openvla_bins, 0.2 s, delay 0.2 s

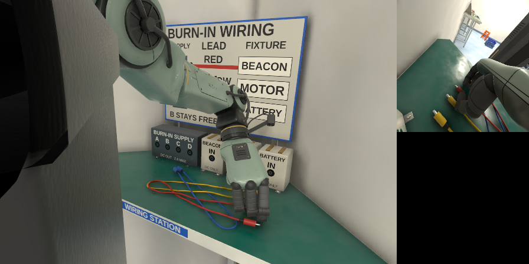R 128 177 549, 15 95 28, 1 28 -96, 11, tips 22 35 129, 24 78 131, 8 52 90, -14 48 80. Base. Camera 327, 2 -96 -28

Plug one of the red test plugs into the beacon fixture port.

128 132 127 128 128 128 25 128 128 128 128 128 128 128 128 128 128 128 128 128 128 128
